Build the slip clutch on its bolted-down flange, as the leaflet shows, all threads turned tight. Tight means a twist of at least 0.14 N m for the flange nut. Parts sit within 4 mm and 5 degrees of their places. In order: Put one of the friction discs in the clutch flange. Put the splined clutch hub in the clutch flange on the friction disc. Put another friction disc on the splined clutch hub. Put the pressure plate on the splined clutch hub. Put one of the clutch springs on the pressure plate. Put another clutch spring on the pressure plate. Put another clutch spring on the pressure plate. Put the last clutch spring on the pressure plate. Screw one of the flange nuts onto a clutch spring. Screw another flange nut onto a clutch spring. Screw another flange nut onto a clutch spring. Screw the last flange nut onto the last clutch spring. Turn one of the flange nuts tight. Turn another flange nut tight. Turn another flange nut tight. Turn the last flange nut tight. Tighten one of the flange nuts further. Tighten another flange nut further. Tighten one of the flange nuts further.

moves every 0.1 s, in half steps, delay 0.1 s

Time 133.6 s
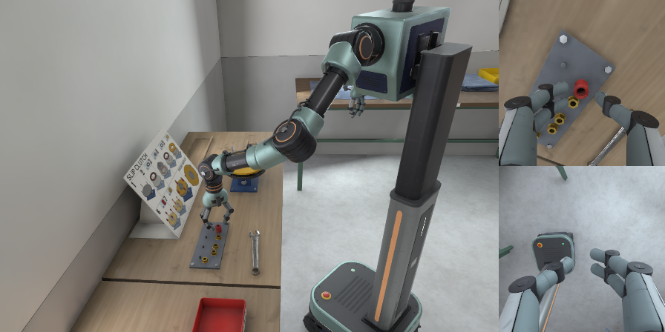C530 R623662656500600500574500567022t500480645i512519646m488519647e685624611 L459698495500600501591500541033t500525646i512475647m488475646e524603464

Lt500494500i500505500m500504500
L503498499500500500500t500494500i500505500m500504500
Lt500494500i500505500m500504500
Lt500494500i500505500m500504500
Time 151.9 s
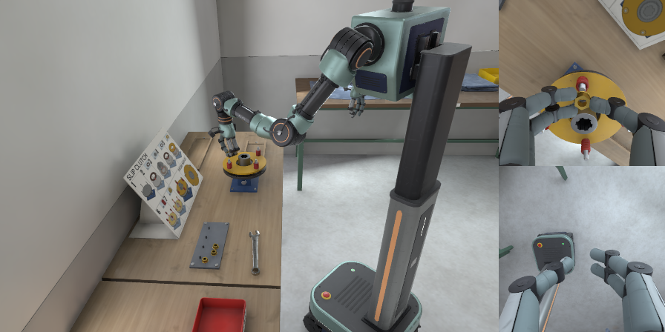C530 R623662656500600500574500567022t500480645i512519646m488519647e685624611 L467667570500600500445500584013t500517629i512486631m488488630e525619516

L503528499
L501524498
L503518499499500502500
L501514498
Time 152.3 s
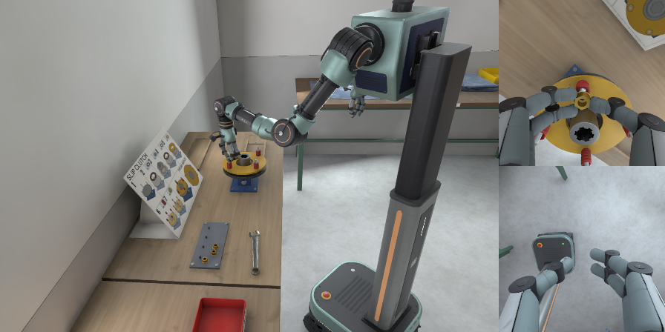C530 R623662656500600500574500567022t500480645i512519646m488519647e685624611 L467673570499600498445501584013t500517629i512486631m488488630e526620517

L501510498
L501508498500504500500t500497499
L503506499500518500500
L501502498500536500500
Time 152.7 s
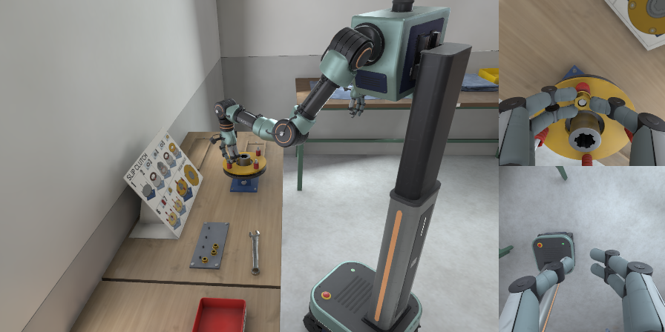C530 R623662656500600500574500567022t500480645i512519646m488519647e685624611 L467675570499600497447501585013t500517629i512486631m488488630e527621517

L501502498500570500500
L503502499501602498500
L503502499501618498500
L503502499501622498500
